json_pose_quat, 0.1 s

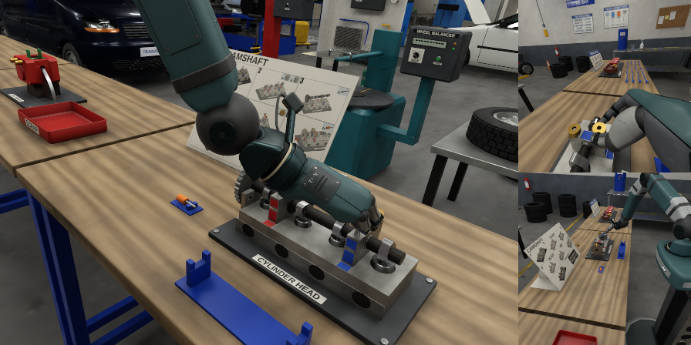R 417 -566 991, 67 -16 -72, -23 -97 1, 9, tips 17 29 124, 16 63 126, 7 45 63. Base. Camera -39 -678 1279, 76 47 -45, 56 -83 7
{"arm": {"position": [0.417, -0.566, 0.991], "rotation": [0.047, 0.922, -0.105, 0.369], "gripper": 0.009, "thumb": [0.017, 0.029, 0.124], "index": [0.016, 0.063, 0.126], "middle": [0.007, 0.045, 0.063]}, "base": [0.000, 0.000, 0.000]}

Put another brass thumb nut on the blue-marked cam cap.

{"arm": {"position": [0.418, -0.566, 0.991], "rotation": [0.048, 0.923, -0.102, 0.368], "gripper": 0.000, "thumb": [0.018, 0.045, 0.120], "index": [0.017, 0.047, 0.120]}}
